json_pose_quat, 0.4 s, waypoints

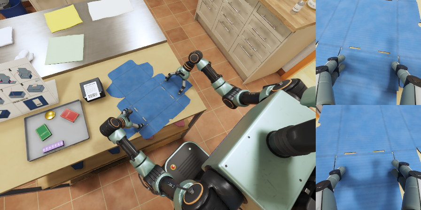R 525 -177 903, 9 58 -81, 99 -9 5, 108, tips 0 -63 146, 12 61 147, -12 63 146. L 528 155 902, 9 -58 -81, -100 -9 -5, 108, tips 0 63 146, 12 -61 147, -12 -63 146. Base. Camera 223 277 1780, 28 -30 -91, -69 -72 2
{"right": {"position": [0.525, -0.177, 0.903], "rotation": [0.190, -0.696, -0.649, -0.244], "gripper": 0.108, "thumb": [0.000, -0.063, 0.146], "index": [0.012, 0.061, 0.147], "middle": [-0.012, 0.063, 0.146]}, "left": {"position": [0.528, 0.155, 0.902], "rotation": [0.191, 0.696, -0.649, 0.242], "gripper": 0.108, "thumb": [0.000, 0.063, 0.146], "index": [0.012, -0.061, 0.147], "middle": [-0.012, -0.063, 0.146]}, "base": [0.000, 0.000, 0.000]}

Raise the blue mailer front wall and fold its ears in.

{"right": {"position": [0.526, -0.177, 0.941], "rotation": [0.185, -0.694, -0.651, -0.247], "index": [0.012, 0.062, 0.146]}, "left": {"position": [0.527, 0.153, 0.939], "rotation": [0.186, 0.695, -0.648, 0.248], "index": [0.012, -0.062, 0.147], "middle": [-0.012, -0.061, 0.147]}}
